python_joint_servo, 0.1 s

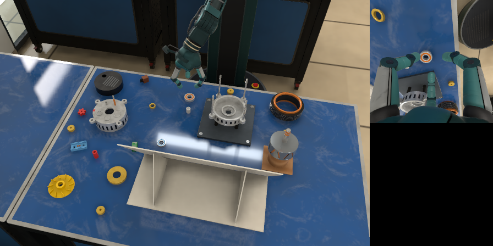R joints 19 29 47 -32 -47 -127, 539 -203 72, 0 0 -100, -56 83 0, 54, tips 0 -35 152, 30 18 152, -30 18 152. Torso joints 845. Base. Camera 1472 -161 981, -63 -4 -78, -5 100 -1
arm.servo_j([0.331, 0.513, 0.817, -0.555, -0.820, -2.224])
arm.gripper.move(0.054)
arm.move_thumb(0.000, -0.035, 0.152)
arm.move_index(0.030, 0.018, 0.152)
arm.move_middle(-0.030, 0.018, 0.152)
torso.move(0.845)
base.move(0.000, 0.000, 0.000)

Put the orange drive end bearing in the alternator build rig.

arm.servo_j([0.331, 0.543, 0.803, -0.445, -0.756, -2.434])
arm.gripper.move(0.053)
arm.move_index(0.030, 0.017, 0.153)
arm.move_middle(-0.030, 0.017, 0.153)
